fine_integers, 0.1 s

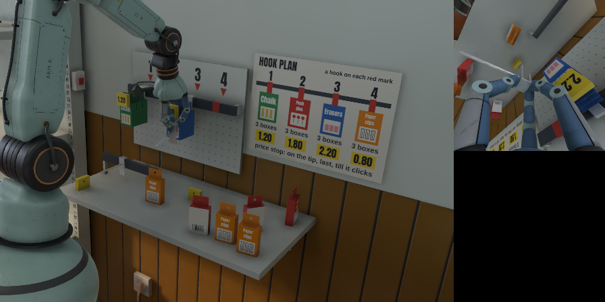R 426 -17 256, 28 4 -96, 94 18 28, 10, tips 0 -27 146, 5 3 146, -6 3 145. Base. Camera -575 -799 626, 81 48 -34, 53 -85 6
42596,-1738,25554,18763,22538,3179,1013,0,-2705,14600,521,280,14587,-553,288,14534,0,0,0

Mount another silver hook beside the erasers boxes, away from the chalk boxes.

46014,-4765,29426,19061,22585,2839,854,0,-1500,14152,-965,-520,13525,913,-509,13505,-13,14,1
